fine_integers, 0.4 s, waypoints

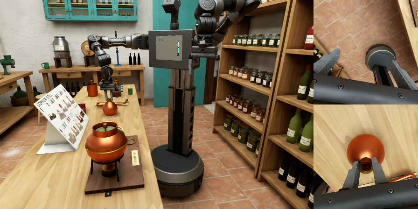R 426 -336 119, 0 0 -100, 47 -88 0, 27. L 498 390 387, 0 0 -100, 0 -100 0, 110. Base. Camera 1381 695 542, -80 -51 -33, -54 84 -1
42617,-33648,11872,30473,7536,7,2682,49809,39007,38669,-31414,2,-4,11000,0,0,0

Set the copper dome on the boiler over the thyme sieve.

42682,-33623,13196,30470,7539,8,0,49807,39004,38666,-31415,1,-3,11000,-9,0,0
